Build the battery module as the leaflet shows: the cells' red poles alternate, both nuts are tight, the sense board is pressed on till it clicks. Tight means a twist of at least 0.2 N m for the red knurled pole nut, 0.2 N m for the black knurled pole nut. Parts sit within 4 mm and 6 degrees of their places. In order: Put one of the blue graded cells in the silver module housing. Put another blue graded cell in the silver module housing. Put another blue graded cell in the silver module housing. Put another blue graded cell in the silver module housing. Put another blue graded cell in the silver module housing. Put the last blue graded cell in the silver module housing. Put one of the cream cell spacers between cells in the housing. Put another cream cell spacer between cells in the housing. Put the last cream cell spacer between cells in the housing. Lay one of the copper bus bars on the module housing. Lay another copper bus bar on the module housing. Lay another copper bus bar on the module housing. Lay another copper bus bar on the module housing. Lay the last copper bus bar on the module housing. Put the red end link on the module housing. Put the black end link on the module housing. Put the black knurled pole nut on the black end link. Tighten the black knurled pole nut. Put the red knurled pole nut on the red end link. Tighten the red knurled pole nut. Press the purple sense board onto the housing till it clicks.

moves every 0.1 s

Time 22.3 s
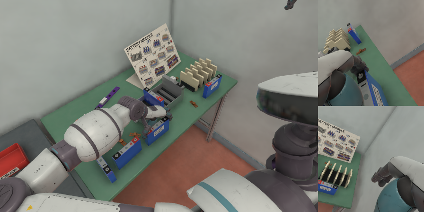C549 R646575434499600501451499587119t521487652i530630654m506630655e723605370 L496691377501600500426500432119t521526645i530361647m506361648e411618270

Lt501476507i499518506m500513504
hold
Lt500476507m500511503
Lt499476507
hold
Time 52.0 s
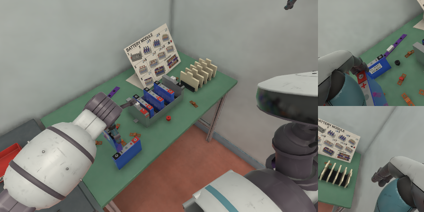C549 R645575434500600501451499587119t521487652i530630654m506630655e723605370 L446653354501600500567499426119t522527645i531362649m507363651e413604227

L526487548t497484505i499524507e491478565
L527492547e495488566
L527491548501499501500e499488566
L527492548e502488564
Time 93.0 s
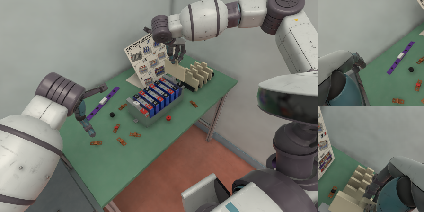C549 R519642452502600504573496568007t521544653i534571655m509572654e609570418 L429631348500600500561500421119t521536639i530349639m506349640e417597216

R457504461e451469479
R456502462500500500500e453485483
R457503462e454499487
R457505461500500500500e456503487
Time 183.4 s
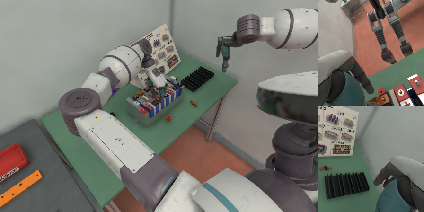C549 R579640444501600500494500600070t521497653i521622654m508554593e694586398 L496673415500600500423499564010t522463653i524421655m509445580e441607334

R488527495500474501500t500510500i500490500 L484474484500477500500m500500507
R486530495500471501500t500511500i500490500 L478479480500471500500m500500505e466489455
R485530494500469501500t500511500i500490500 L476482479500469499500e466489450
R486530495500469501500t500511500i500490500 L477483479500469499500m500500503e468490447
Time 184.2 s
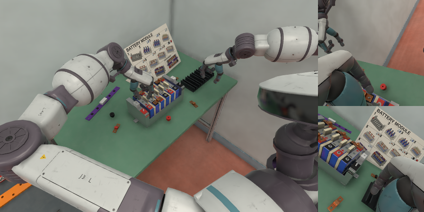C549 R567665441501600500420501560031t521523653i521594655m508554593e699596396 L479658398498600499401498484010t522463653i523420655m509445591e418597296

R486531496500470501500t500509500i501489500e490504509 L477484479501470499500m499500502e483490445
R486531497500469501500t500499500i500497500 L478484479501470499500m499500502e486488444
R486530496499469501500t500502499i500496499m500500499 L478484478501469499500e490489446
R486530496499470501500t500499500i500499500m500500501 L478484479500469499500m500500501e492490447
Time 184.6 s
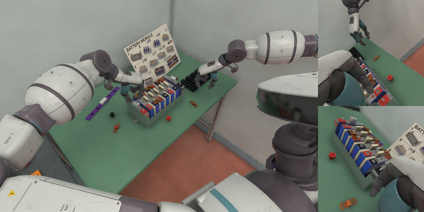C549 R561677439501600500402501520022t521528653i522587654m508554592e693598401 L470651390499600500418499443010t522463653i523420655m508445593e413592274

R486530497499470501500t500504500i500496500m500500501 L478484479500470499500e495491450
R485531497499470501500 L479484480501470499500e498490454
R486532496499470501500t500504500i500497500 L479485479500470500500
R486527497500470501500t500504499i500496499m500500499 L478482480501470500500
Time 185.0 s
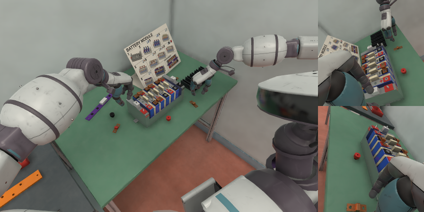C549 R555689438500600500403500477017t521531653i523584655m508554593e683603409 L461644381500600500450500414010t522463653i523420655m508446593e412588255

R488528496500472500500t500500501i500500501 L478485479500470500500
R489522497500478500500t500501500i500499500 L479485479500471500500
R492515498500485500500t501506499i501494499m500500498 L480485481500472500500e503497469
R496508499500492500500t500501500i500500499m500500501 L485488485500478500500
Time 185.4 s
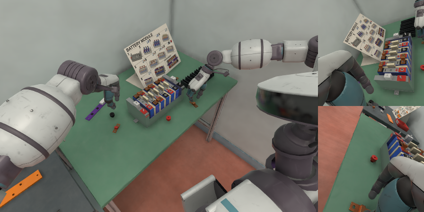C549 R551698437500600500413500451011t522535653i523580654m508554591e672610414 L452639373501600500489500401010t522463653i523420655m508445593e412588240

Ri500502500 L490491490500485501500
L496496495500492501500
L498499499
hold
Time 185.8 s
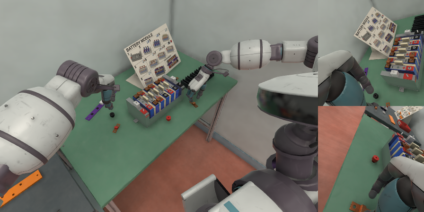C549 R552698436500600500413500450015t522533653i523583654m508554593e671611415 L450637371500600500499500400010t522463653i523420655m508445593e413588236

hold
R499511500e495501502
R498522499e493505503
R499525499500499500500 L500500500
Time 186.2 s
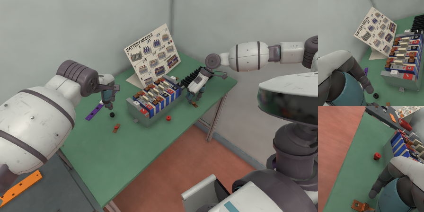C549 R551704436500600500414500450015t522533653i523583654m508554593e670611415 L450637371500600500499500400010t522463653i523420655m508445593e413588236

R500520500
R500511500
hold
Ri499501501
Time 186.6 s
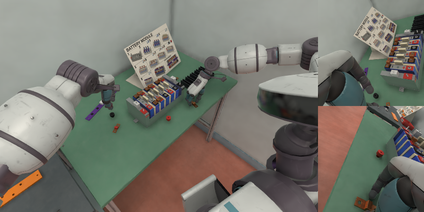C549 R551707436500600500414500449015t521533653i523582654m508554593e669614416 L450637371500600500499500400010t522463653i523420655m508445593e413588236

hold
Rt500502500
R501503500t500506500i500498500
R501502500i501496500
R500501500t500506500i501495500
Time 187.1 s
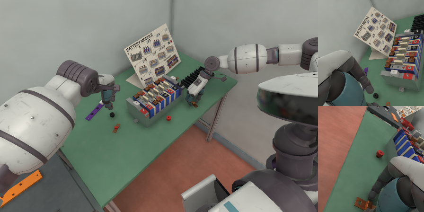C549 R551706436500600500414500449010t521537654i523581655m508554593e669614415 L450637371500600500499500400010t522463653i523420655m508445593e413588236

Rt500506500i501494500
Rt500505500i500494500
Rt500505500i501494500
R501501501t500503499i500495499m500500499
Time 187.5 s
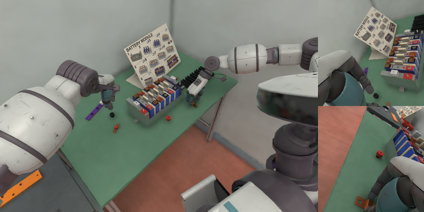C549 R551706436499600500414500449005t521541654i523578656m508554593e669614415 L450637371500600500499500400010t522463653i523420655m508445593e413588236

R501495501t501509497i502491497m500500497
R501489501t501514495i502486495m500499496
R500484500t501515495i502486495m500500496
R500485500i502485495m500500496
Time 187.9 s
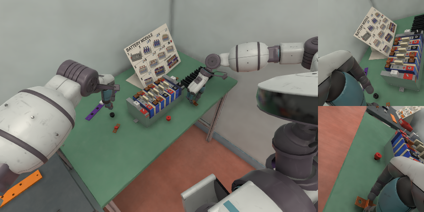C549 R551702436500600500414500449003t521542653i524576655m509554589e670612415 L450637371500600500499500400010t522463653i523420655m508445593e413588236

R500490500t502515496m500500496e500493500
Rm500500496
R499500500m500500496
hold
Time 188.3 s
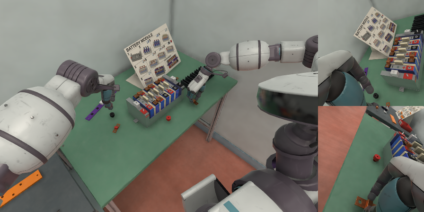C549 R551700436500600500414500449003t521542653i524576655m509554584e670611415 L450637371500600500499500400010t522463653i523420655m508445593e413588236

R500498500m500500496
R500488500
R499476500500499500500
R496462500500495500500m500501498e498486501
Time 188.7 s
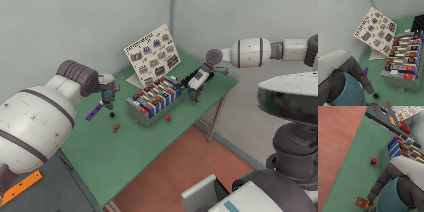C549 R551694436500600500415500448003t521542653i524576655m509554580e671609415 L450637371500600500499500400010t522463653i523420655m508445593e413588236

R492455499500491500500e493484503
R485454499500484500500e480485508
R480458498500477499500e468486512
R477469498499472499500e457490515
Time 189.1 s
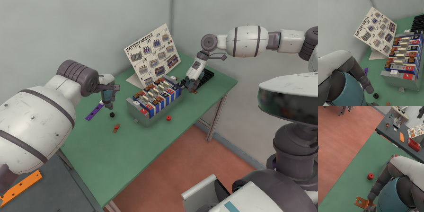C549 R545675435499600501431500428004t521542653i524576655m509555579e664603417 L450637371500600500499500400010t522463653i523420655m508445593e413588236

R475479498499471499500e452494515
R475488498499471499500e451497513
R476492497500471499500e448499512
R476496497500471499500e449499509
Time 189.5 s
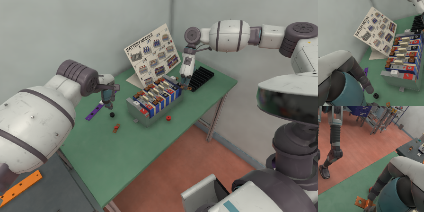C549 R535670434499600500465500406004t521542653i524576655m509555579e645601423 L450637371500600500499500400010t522463653i523420655m508445593e413588236

R476498496500471499500e446500508
R475497497500471499500e447499505
R476498497500471499500e447499503
R475497497501471499500e449497500
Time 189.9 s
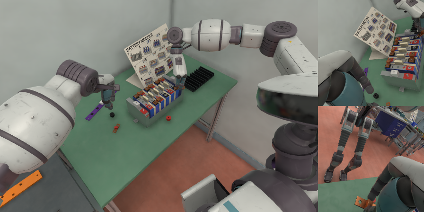C549 R525669433499600499506499400004t521542653i524576655m509555579e624601425 L450637371500600500499500400010t522463653i523420655m508445593e413588236

R476498496501471499500e451497498
R476498496501470499500e452498496
R476499497500471499500e454498494
R476502497500472499500e455499493
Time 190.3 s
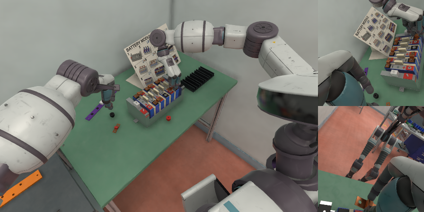C549 R515668432499600499545500411004t521542653i524576655m509555579e605601424 L450637371500600500499500400010t522463653i523420655m508445593e413588236

R479507497501475499500e460493492
R486514498501483499500e472491493
R494516499501492500500e486494496
R500513500
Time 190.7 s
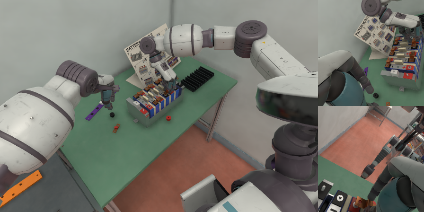C549 R510673431500600500563500422004t521542653i524576655m509555579e593599421 L450637371500600500499500400010t522463653i523420655m508445593e413588236

hold
hold
hold
R499504500
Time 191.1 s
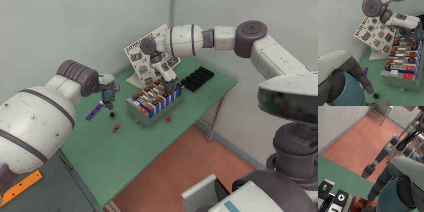C549 R511674431500600500563500422004t521542653i524576655m509555579e593599421 L450637371500600500499500400010t522463653i523420655m508445593e413588236

R500508500
R500511500
R500510500
R500507499
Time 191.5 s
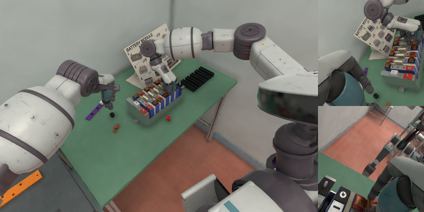C549 R511677431500600500563500422004t521542653i524576655m509555579e593601421 L450637371500600500499500400010t522463653i523420655m508445593e413588236

hold
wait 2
R501503500t501508498i501493498
R501503499t500499500i500499500
R501503499i500501500
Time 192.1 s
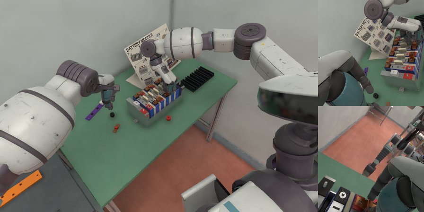C549 R511677431500600500563500422006t521539654i524576655m509555579e593601421 L450637371500600500499500400010t522463653i523420655m508445593e413588236

hold
Rt500501500i500501500
Rt501500500i500502500
Rt500498500i499503500
hold
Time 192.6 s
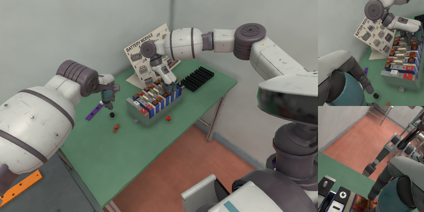C549 R511678431500600500563500422009t521538654i523579655m509555579e593602421 L450637371500600500499500400010t522463653i523420655m508445593e413588236

Rt501498499i500500499
Ri500499500
hold
hold
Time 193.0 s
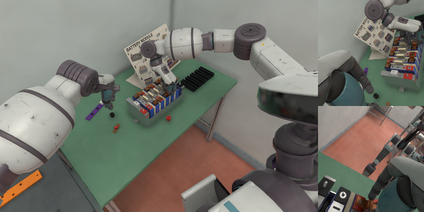C549 R511678431500600500563500422011t522536653i523579655m509555579e593602421 L450637371500600500499500400010t522463653i523420655m508445593e413588236

Rt500500501
R500498500 L500501500500499500500
R501487500500501500500 L498509503500494500500
R503476501500504500500m500500502e507487501 L496519506500488500500
R512473503500514500500m500497505e521486504 L495531510500481500500
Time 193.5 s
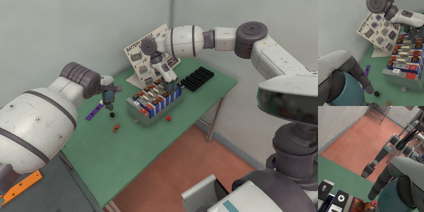C549 R511673431500600500561500421011t522536654i523579655m509555579e595599422 L449640372500600500507500400010t522463653i523420655m508445593e413588237

R521478504500524500500i500501500m500499508e537488506 L493540512500476500500e498501521
R528482506499530500500m500500505e548492507 L493544515500473500500e497500527
R529485506499531501500m500500503e551493505 L493544516500473501500e498502533
R528488506499531501500t500500499m500500503e553496503 L492546515500472501500e498505536
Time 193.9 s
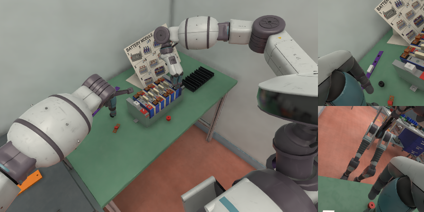C549 R521665433500600501527501404010t522536654i523580655m509553586e612595424 L446658378501600499542499409010t522463653i523420655m508445593e412589247

R527487506499531500500e554495501 L491546515500472501500e498506541
R527487505499532500500m500500503e555495498 L491546514500472501500e500508543
R528487505499532500500m500500503e556494496 L491545515500472501500e501510548
R528487505499532501500m500500503e557494493 L492545515500471501500e504511549
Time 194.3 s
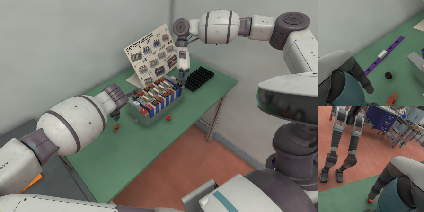C549 R532659435501600501483501402010t522536653i523580655m509553590e634592423 L442676384501600500574499433010t522463653i523420655m508445593e412592265

R528488506500531501500m500501502e557494490 L492545515500471501500e506516551
R528487506500531501500m500501502e556496486 L492544514500473502500e507517547
R528487505499531501500e555497486 L492541513500475502500e508518544
R528487505499532501500e554495482 L494532510500480501500e508515535
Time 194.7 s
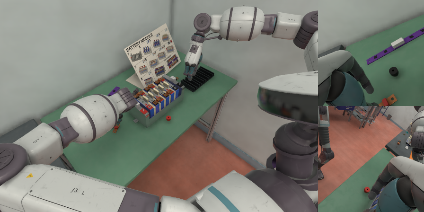C549 R543654437500600501442501419010t522536653i523580655m509554593e656589419 L439694389501600500594499466010t522463653i523420655m508445593e414599283

R529489505500532500500e552496480 L496523506500486501500e506512524
R528486505500531500500e550496478 L498510504500493501500
R527486504500531501500e549498476 L499503501
R527487504500531501500e546499475
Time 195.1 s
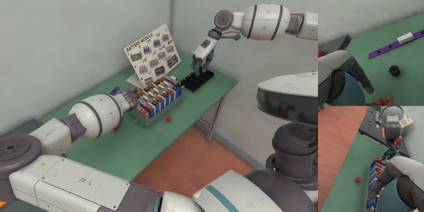C549 R555649439501600500412501453011t522536653i523580655m509554593e677588410 L438700391500600500598500478010t522463653i523420655m508445593e416602290

R528486505500531501500e543499474
R528487506500531500500e541499473
R527487506501531500500e538500473
R526487505501530500500e535509475
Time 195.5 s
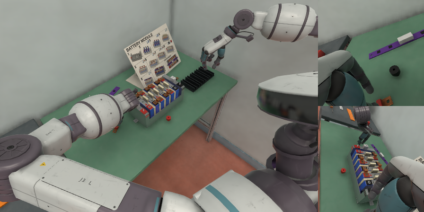C549 R567644442500600500400500496011t522536653i523580655m509554593e694587399 L438700391500600500598500478010t522463653i523420655m508445593e416602290

R526487504500530500500e531513477
R526488505500530500500
R525488505501528500500
R520490504501523500500e517513486
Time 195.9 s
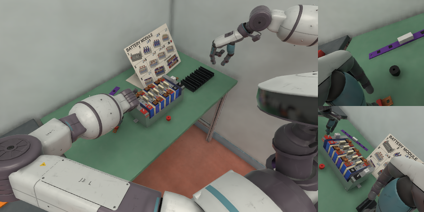C549 R577639444500600500407500537011t522536653i523580655m509554593e705592390 L438700391500600500598500478010t522463653i523420655m508445593e416602290

R513493503500516500500
R506498502500508499500
R502500501
R500500500
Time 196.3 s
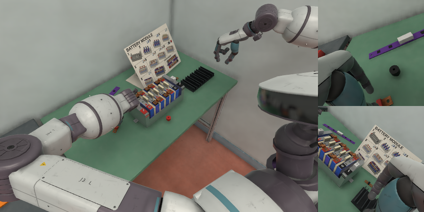C549 R581637445500600500414500551011t522536653i523580655m509554593e708595388 L438700391500600500598500478010t522463653i523420655m508445593e416602290

R500500500500500500500
L500501500t499503501i500498500
R500500499 L500510501t500504501i500497500
L500520501499499500500t500503500
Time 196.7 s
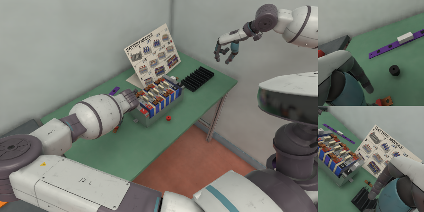C549 R581637444500600500414500551011t522536653i523580655m509554593e708595388 L438701391500600500598500478013t522466653i523418655m508445593e416603290

L499523501t500502500
L499519501
L500510500
hold
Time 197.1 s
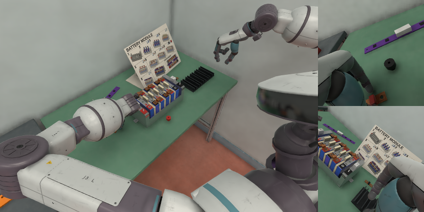C549 R581637445500600500414500551011t522536653i523580655m509554593e708595388 L438709392500600499598500479016t522467653i523417655m508445593e416607292

L500502499
hold
Lt500497500i500502500
Lt500494500i500505500
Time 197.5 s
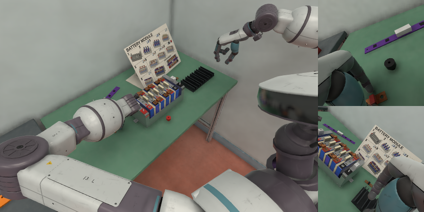C549 R581637444500600500414500551011t522536653i523580655m509554593e708595388 L438709391500600499598500479014t522466654i523418655m508445593e416607292

Lt500494500i500506500
Lt500495500i501507500
Lt500495500i501507500
L501502500t500495500i501508500
